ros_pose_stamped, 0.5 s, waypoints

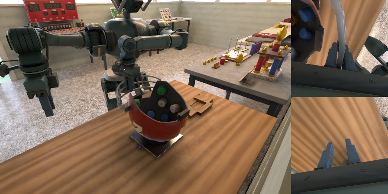R 502 -481 258, 0 -1 -100, -99 16 0, 28. L 370 -154 189, -3 1 -100, -96 -29 3, 12. Base. Camera 1020 -420 556, -76 41 -51, 48 88 0
right_pose: {position: {x: 0.5018, y: -0.4806, z: 0.2583}, orientation: {x: 0.647, y: -0.762, z: 0.001, w: 0.004}}
right_gripper: {position: 0.0280}
left_pose: {position: {x: 0.3696, y: -0.1539, z: 0.1885}, orientation: {x: 0.804, y: -0.594, z: -0.015, w: 0.007}}
left_gripper: {position: 0.0118}
base: {forward: 0.0000, left: 0.0000, turn_left: 0.000}

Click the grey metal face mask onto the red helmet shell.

right_pose: {position: {x: 0.5040, y: -0.4807, z: 0.2565}, orientation: {x: 0.647, y: -0.762, z: 0.000, w: 0.005}}
left_pose: {position: {x: 0.3691, y: -0.1548, z: 0.1893}, orientation: {x: 0.807, y: -0.590, z: -0.011, w: 0.004}}
left_gripper: {position: 0.0000}
base: {forward: 0.0008, left: 0.0001, turn_left: 0.001}
